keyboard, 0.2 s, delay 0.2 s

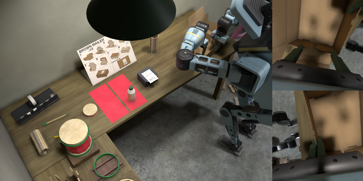R 517 1481 1448, -12 98 -13, -73 0 68, 2. L 376 1446 1395, 0 100 2, 74 2 -68, 87. Base. Camera 1531, -2 81 59, 100 3 0

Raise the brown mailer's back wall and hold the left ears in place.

R> r9 z34
